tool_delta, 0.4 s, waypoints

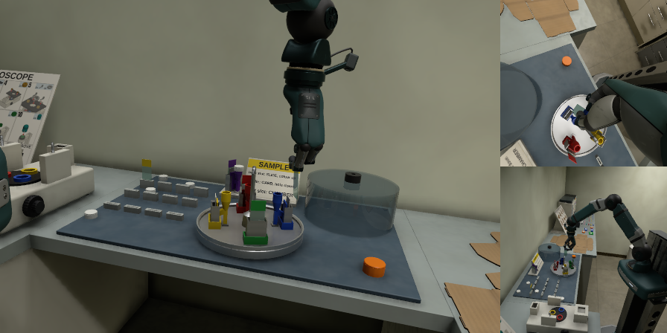R 96 153 623, -7 81 58, 7 59 -81, 0, tips 18 47 117, 20 42 64, 5 45 116. Base. Camera 313, 2 26 97, 100 -7 0

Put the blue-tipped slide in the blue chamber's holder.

R499484526497500505500t498499500i500500500m500501500 B500500500
